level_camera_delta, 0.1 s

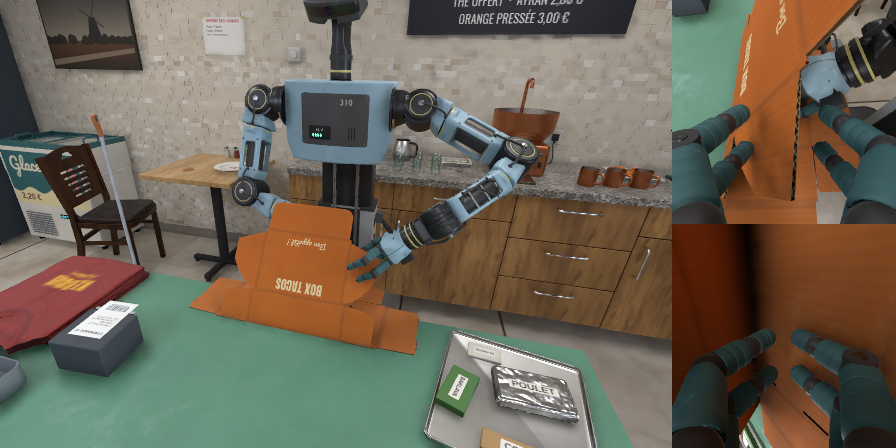R -33 559 735, -19 64 -74, 16 77 62, 12, tips 19 -14 131, 19 14 131, -19 14 131, -19 -14 131. L 68 437 726, -74 64 20, 30 5 95, 56, tips 19 36 131, 19 -36 131, -19 -36 131, -19 36 131. Base. Camera 1364, 1 41 91, 100 -2 0

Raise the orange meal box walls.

R500506501500500500516t500500500i500516503m500516503r500500500 L511521523486513504501t500501500i500500500m500504499 B500500500
